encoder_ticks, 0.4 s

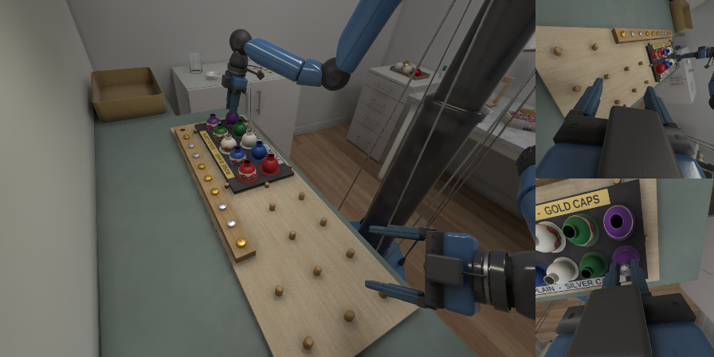R joints 59 11 95 7 -98 -43, 337 -584 94, 17 -5 -98, -24 -97 0, 23. L joints 10 14 87 55 -97 -36, 545 110 167, 12 -81 -58, -64 -51 57, 75. Torso joints 808. Base. Camera 836 130 511, -53 -53 -66, -74 67 7
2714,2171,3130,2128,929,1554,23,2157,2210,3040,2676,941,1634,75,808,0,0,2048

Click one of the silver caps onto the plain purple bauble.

2714,2170,3123,2128,935,1553,0,2157,2210,3040,2676,941,1633,75,808,0,0,2048
